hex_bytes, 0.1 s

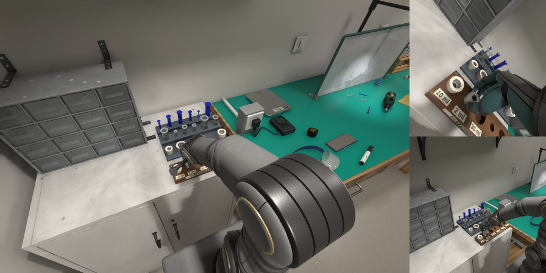R -58 561 414, 8 100 3, -40 0 92, 20, tips 13 22 105, 20 55 105, 5 54 105. Base. Head -24 46. Camera 603, 0 72 70, 100 0 0

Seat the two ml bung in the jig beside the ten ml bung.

800800800800800800BA77FF7F37FE8018148018008107FE800800800800800
